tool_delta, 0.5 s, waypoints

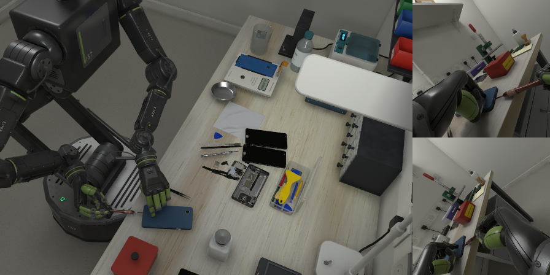R -198 1018 557, 95 8 -30, -31 17 -94, 0, tips 20 48 120, 21 60 127, 4 51 123, -9 40 66, -22 39 59. L -63 1015 542, 20 79 -58, -28 62 74, 0, tips 22 -44 80, 17 -48 125, 6 -43 74, -10 -40 66, -22 -39 60. Camera 1783, 7 77 64, 100 -9 0

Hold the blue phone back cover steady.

R496500505501513457500t497513494i499487495m501494497r500500500l500500500 L498514513497499500500t500500500i506523488m500500500r500500501l500500501
